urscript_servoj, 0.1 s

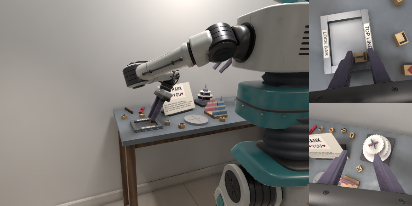R joints 78 20 -54 72 -101 81 24, 628 -24 1062, 28 53 -80, 42 -82 -39, 60. L joints 44 61 -58 108 -128 109 144, 378 436 833, -12 44 -89, 97 26 0, 34. Torso joints 374. Base. Camera -481 473 1174, 96 -6 -29, -6 -100 -1
servoj([1.3567, 0.3519, -0.9387, 1.2567, -1.7686, 1.4052, 0.4157]) # right
rq_move(136) # right
servoj([0.7655, 1.0711, -1.0135, 1.8808, -2.2334, 1.9050, 2.5079]) # left
rq_move(187) # left
set_torso([0.374])
set_base([0.000, 0.000, 0.0000])

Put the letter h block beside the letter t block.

servoj([0.7722, 1.0746, -1.0079, 1.8883, -2.2258, 1.9163, 2.5069]) # left
rq_move(171) # left
